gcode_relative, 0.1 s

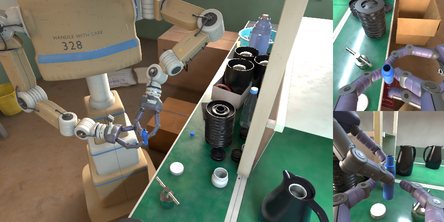R 397 96 211, 55 84 -5, 84 -55 0, 37, tips 0 -28 146, 0 27 147. L 400 105 231, 55 -45 -70, -64 -77 0, 13, tips 0 14 146, 0 -15 146. Camera 1020 -46 861, -72 28 -63, 38 93 -2

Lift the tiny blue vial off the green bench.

T1 G91 G1 X0.0 Y0.0 Z0.0 A0.0 B0.0 C0.0 S37.8
T2 G91 G1 X-0.2 Y-0.3 Z0.3 A0.0 B0.0 C0.0 S0.0
